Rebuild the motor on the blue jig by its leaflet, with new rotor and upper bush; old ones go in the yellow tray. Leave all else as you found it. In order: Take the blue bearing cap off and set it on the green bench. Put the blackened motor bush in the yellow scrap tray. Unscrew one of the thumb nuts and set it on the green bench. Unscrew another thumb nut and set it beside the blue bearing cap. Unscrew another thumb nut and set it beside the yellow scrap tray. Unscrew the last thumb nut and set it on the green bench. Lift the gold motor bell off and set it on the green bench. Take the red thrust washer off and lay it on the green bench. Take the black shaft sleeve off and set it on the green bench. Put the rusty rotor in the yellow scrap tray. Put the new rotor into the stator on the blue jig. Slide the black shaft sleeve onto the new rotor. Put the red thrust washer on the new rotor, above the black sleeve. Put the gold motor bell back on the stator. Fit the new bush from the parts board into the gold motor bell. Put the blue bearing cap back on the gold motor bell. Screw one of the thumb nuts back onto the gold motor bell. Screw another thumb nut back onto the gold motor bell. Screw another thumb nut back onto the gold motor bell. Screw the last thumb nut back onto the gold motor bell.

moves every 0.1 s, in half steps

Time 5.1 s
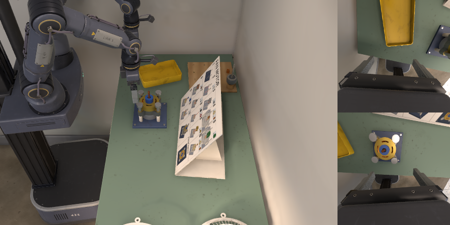C547 R464725492500600500514500401110e413618457 L458729568500600500514500401110e403620593

R497498501 B504498498
B514493493
B527487486
B540481480
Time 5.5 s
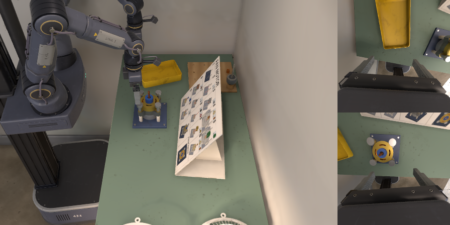C547 R468725488500600500512500401110e418618454 L464729564500600500512500401110e411620590

B548477477
B553475474
B552475473
B549476475
